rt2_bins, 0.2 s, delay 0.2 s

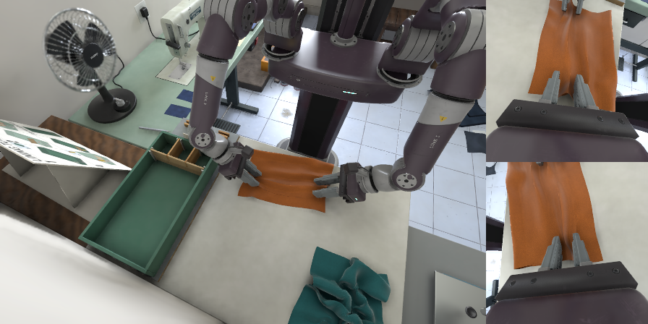R 485 -115 20, -10 61 -79, 99 15 -1, 24. L 445 72 21, 10 -73 -67, -99 -15 1, 30. Base. Camera 814 15 657, -49 -25 -84, -39 92 -4

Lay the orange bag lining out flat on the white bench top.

0 131 128 128 128 128 128 209 131 129 128 126 128 128 210 128 128 128
